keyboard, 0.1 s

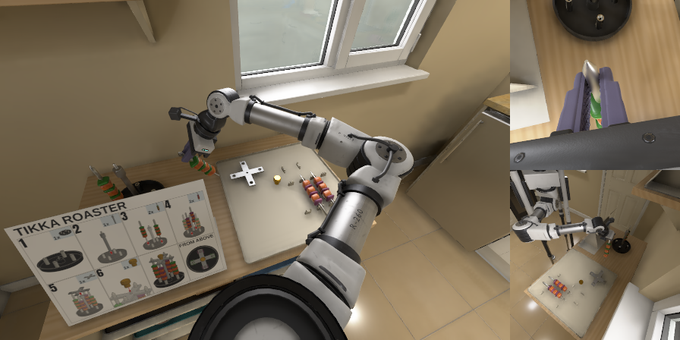R -214 417 446, -62 78 0, -29 -23 93, 11. Base. Head 8 47. Camera 656, 0 73 68, 100 0 0

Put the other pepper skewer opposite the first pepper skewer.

> a18 r8 w3 k4 e3 j1 x11
